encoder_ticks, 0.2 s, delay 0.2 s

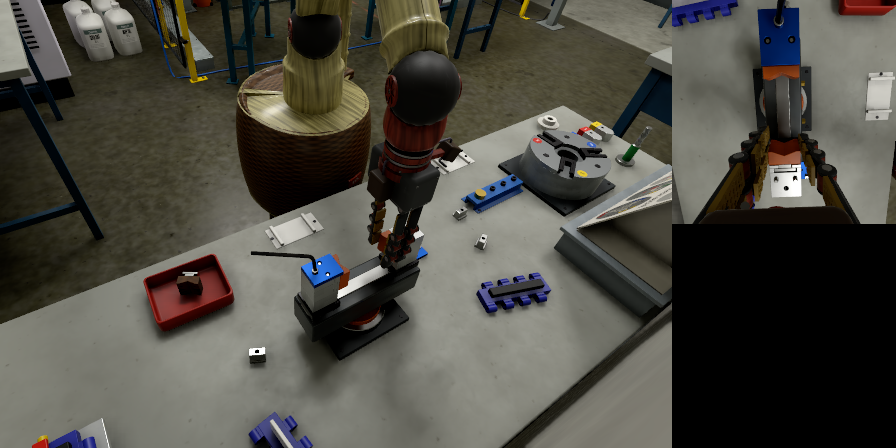R joints 37 16 20 89 0 56 71, 501 -359 182, 0 0 -100, -95 32 0, 39. Torso joints 207. Camera 684 -769 692, -39 56 -73, 78 63 7
2474,2225,2276,3057,2047,2681,2856,39,207

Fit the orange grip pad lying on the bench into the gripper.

2474,2225,2276,3057,2045,2680,2858,49,207
